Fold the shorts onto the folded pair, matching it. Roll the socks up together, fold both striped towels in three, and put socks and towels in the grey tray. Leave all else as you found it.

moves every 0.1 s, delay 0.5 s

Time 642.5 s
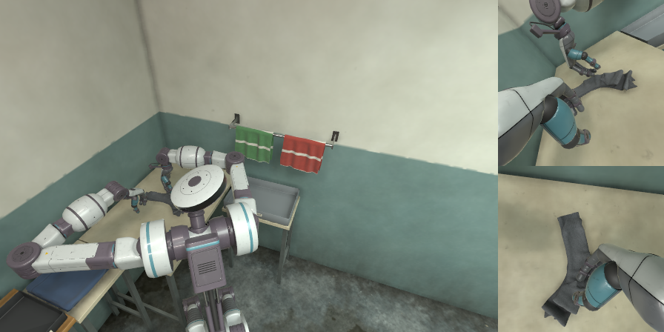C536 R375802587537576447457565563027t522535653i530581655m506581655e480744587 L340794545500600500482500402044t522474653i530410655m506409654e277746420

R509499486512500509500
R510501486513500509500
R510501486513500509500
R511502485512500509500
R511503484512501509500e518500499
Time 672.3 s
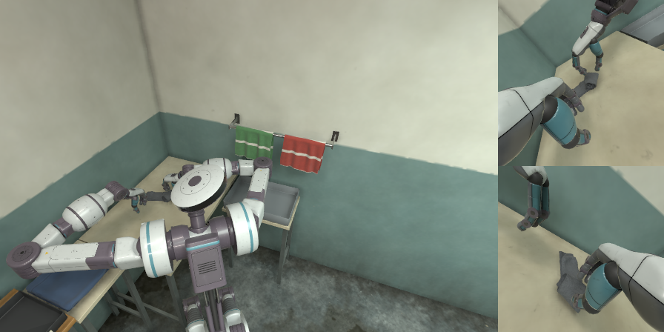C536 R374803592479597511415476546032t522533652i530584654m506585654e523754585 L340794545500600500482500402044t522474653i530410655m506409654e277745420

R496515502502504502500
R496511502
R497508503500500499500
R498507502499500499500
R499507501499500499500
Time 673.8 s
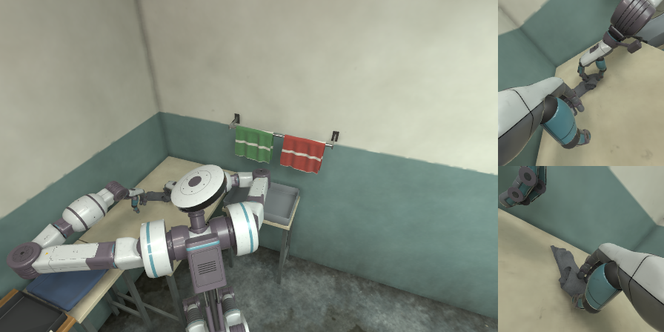C536 R371816594471593522427464558037t521530653i530587654m506587655e521772583 L340794545500600500482500402044t522474653i530410655m506409654e277746420

R501502500501500501500i500495500m500495500
R501502499t500503500i500495500m500494500
Rt500503501i500495500m500494500
R500501500501500501500i500495500m500494500
R501501500t500503500i500495500m500494499
R501502500501500501500t500505500i500494500m500494500
R501502500t500506500i500494500m500494500
R501502499501501501500i500494500m500494500
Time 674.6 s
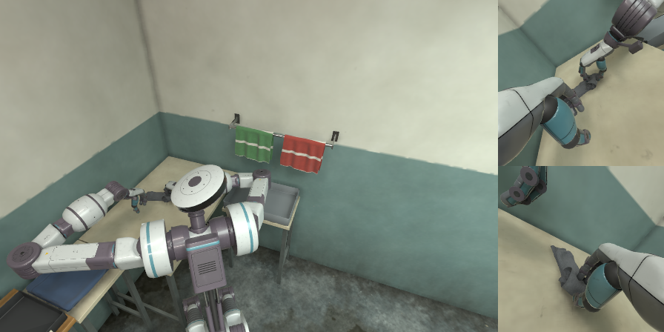C536 R371816594471593523427463558027t521534653i530582655m506581655e521773583 L340794545500600500482500402044t522474653i530410655m506409654e277746420

R501502499501501502500t500506500i500493500m500493499
R501503499501500502500t500506499i500492499m500493499
R501503500501500502500t500507499i500491499m500493499
R501503500501500501500t500507499i500495499m500498499
Rt500508498i500493498m500496498e502499500
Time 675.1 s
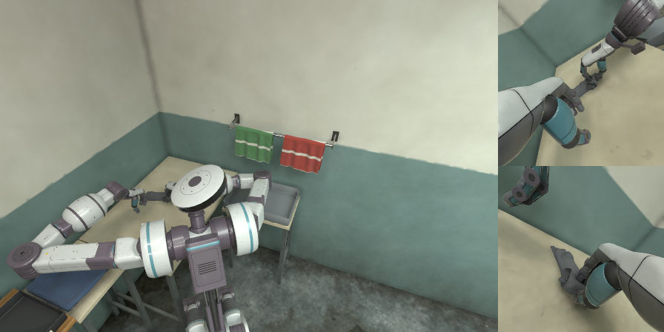C536 R372816593469592524428461557017t521538654i530576655m506575655e522774583 L340794545500600500482500402044t522474653i530410655m506409654e277746420

R501503499500500500500t501517495i500486495m501492496
Rt502525491i499480492m501489495
Rt503526490i499480492m501489495
hold
Rt503525491
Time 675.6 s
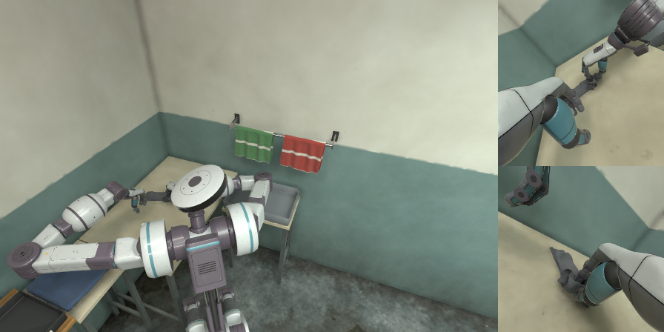C536 R372816593466590527430457556009t521542654i530571656m505570656e524777582 L340794545500600500482500402044t522474653i530410655m506409654e277746420

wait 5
R503498501496499495500
R506494501493498491500
R508492501492497489500
R510493501492497489500e498464506
R511494502492498490500e499468504
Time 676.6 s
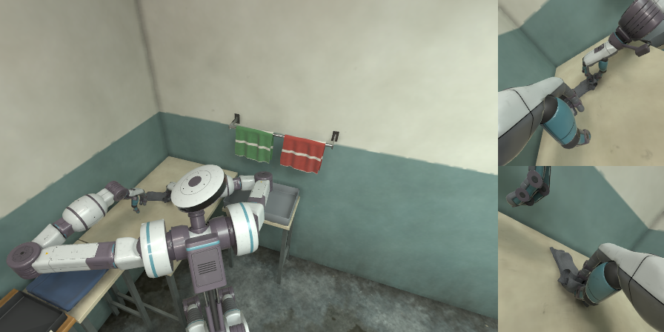C536 R372816593466590527430457556004t521545653i530569656m506568655e524777582 L340794545500600500482500402044t522474653i530410655m506409654e277746420

R511495502492498490500
R510496501494498492500
R508497501496498494500
R509497501496497494500
R511496501495496492500
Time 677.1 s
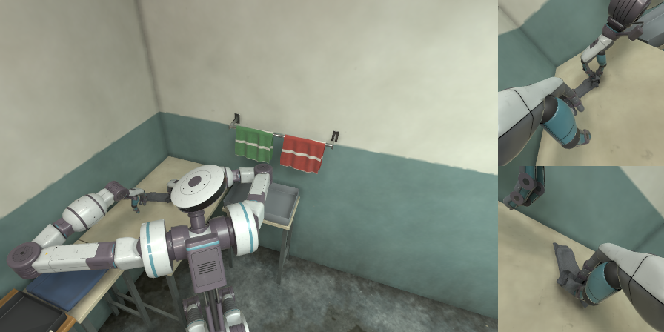C536 R378814593482597513422478558004t522544654i530569655m506567655e523761584 L340794545500600500482500402044t522474653i530410655m506409654e277746420

R510496502493496490500
R506494502492495488500
R500493502493494487500
R495492502494493487500
R492492502493493487500e468482504
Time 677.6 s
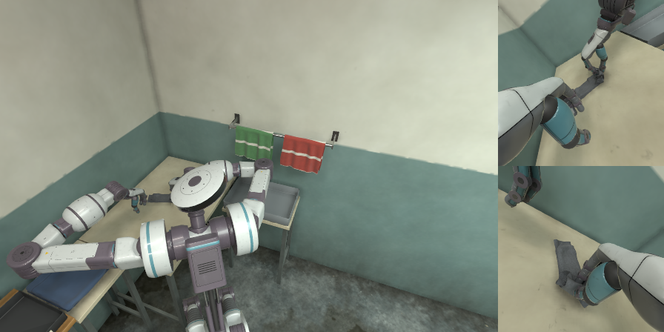C536 R384812593495600503417494555003t522544654i530568655m506567654e524753585 L340794545500600500482500402044t522474653i530410655m506409654e277746420

R490492502493493487500
R489494502494493487500
R489497502495493487500
R488498503495493487500
R486499502495493486500
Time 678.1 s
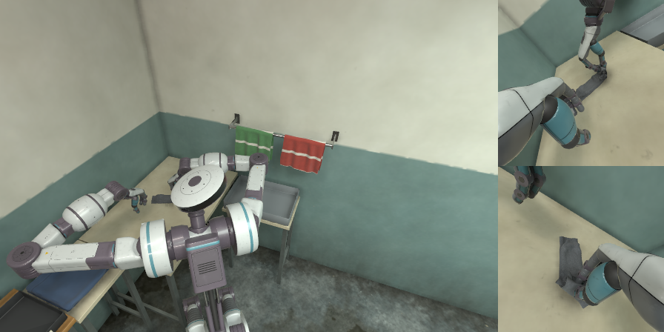C536 R385809594516598492413518546003t522544654i530568655m506567654e516746586 L340794545500600500482499402044t522474653i530410655m506409654e277746420

R484499502496493486500
R483499502496493486500
R484500502496494486500
R484501502497494486500e451495490
R483503502498493486500e450495487
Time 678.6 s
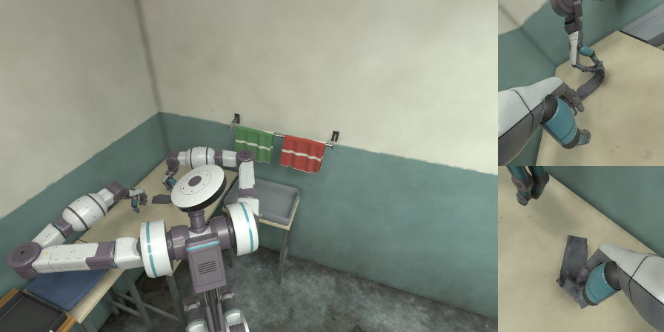C536 R379806595543589485416546529003t522544654i530568655m506566654e491740587 L340794545500600499482499402044t522474653i530410655m506409654e277746420

R482505501498492486500
R482508500498492487500
R483510501498492487500e451516482
R484511501499492489500e457521482
R486512500500493491500e465521483
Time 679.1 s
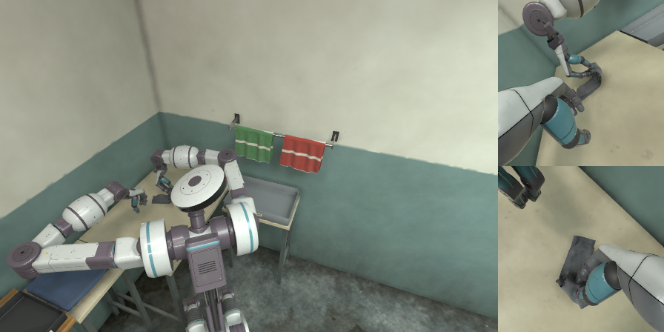C536 R372806596566573485428568516003t522544654i530567655m506566654e465738583 L340794545500600499482499402044t522474653i530410655m506409654e277746420

R490509500501495494500e474516487
R494508500501496496500e484512491
R497504500e491506496
R499502500500499499500e496503498
hold
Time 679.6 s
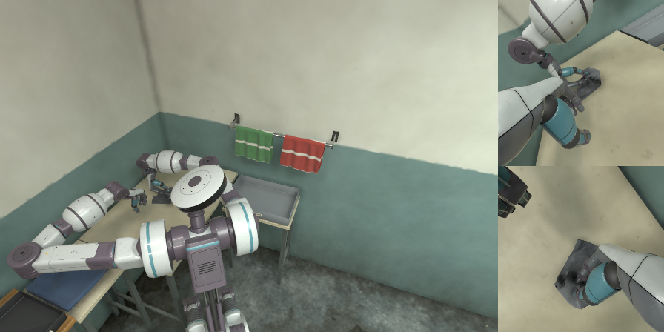C536 R363810597582557493443582504003t522544654i530567655m506566654e440746574 L340794545500600500482499402044t522474653i530410655m506409654e277746420

hold
hold
hold
R500500500
hold
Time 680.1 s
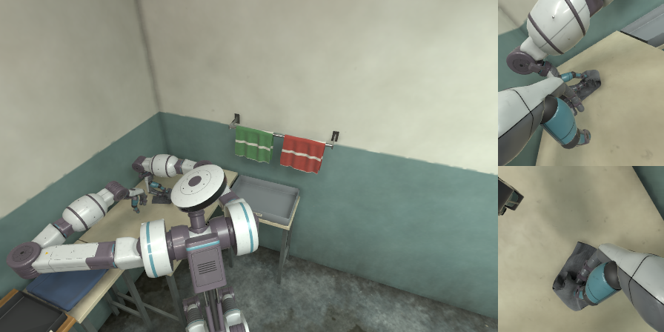C536 R362812597585553496447585502003t523544654i530567655m506566654e436750571 L340794545500600500482500402044t522474653i530410655m506409654e277746420

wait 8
R501498500500500501500
R502496500t501517494i499491496m500500499
R502496500500500501500t499499498i499508500m500513501
R501497500t499485499i500522500m500523501
R501496500t499481500i500520500
R502496500t500481500i500518499m500515500
R502497500t500492500i500507500m500506500
R501497500t500498500i500502500m500502500
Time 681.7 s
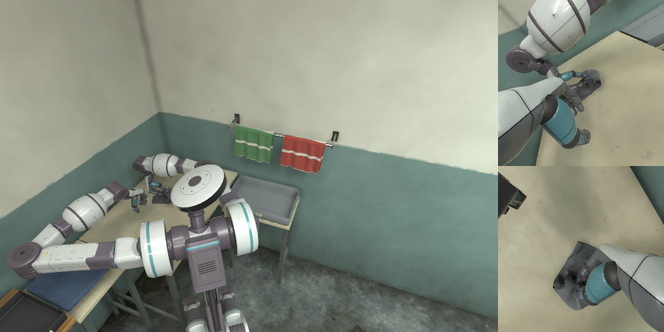C536 R362811597584555496445584502005t522544653i530569655m506569654e437749572 L340794545500600500482500402044t522474653i530410655m506409654e277746420

hold
hold
R496498500500500502500
R492495501500500504500
R490492501500500507500
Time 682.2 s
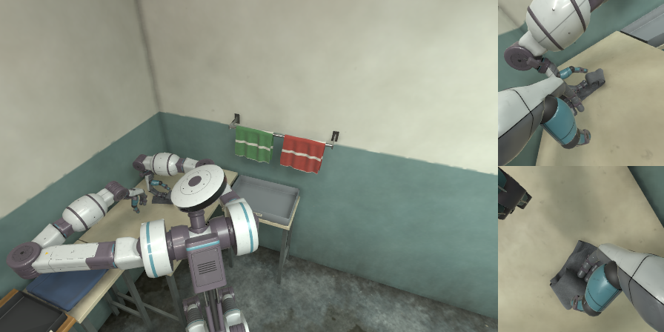C536 R363809597584555496445584502046t521525653i530591655m506591654e438748573 L340794545500600500482500402044t522474653i530410655m506409654e277746420

R490491500501500509500
R491489501501500511500
R492488500500500512500
R496490500500501510500
R500493500500501508500
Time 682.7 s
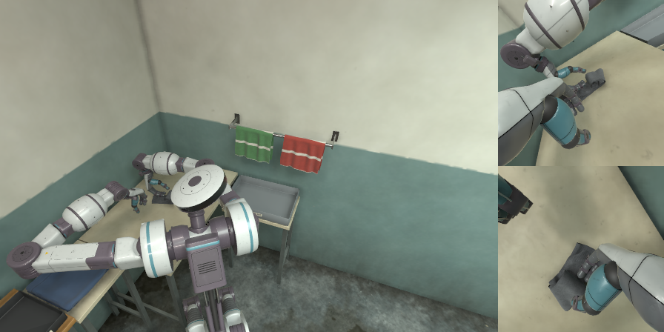C536 R360807597580559496441580502045t521525653i530591655m506591654e439747573 L340794545500600500482500402044t522474653i530410655m506409654e277746420

R502494501500500509500
R503493500500500512500e531498512
R506491500500500515500
R509490501501501517500
R511494501501503517500
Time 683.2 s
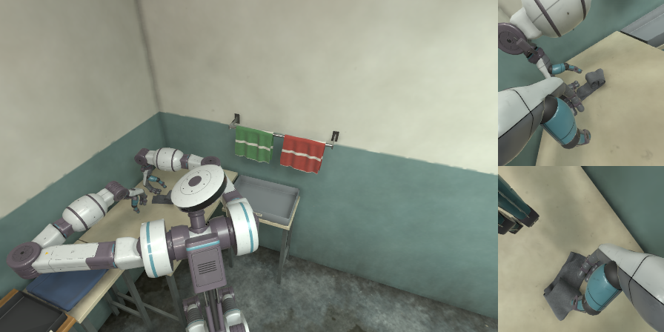C536 R356802597568573497427568504045t521525653i530591655m506590654e447745577 L340794545500600500482500402044t522474653i530410655m506409654e277746420

R513495500501504517500
R516497499501505517500
R519497499501506517500
R521498499501506517500e555515506
R522499498501506517500e554514503
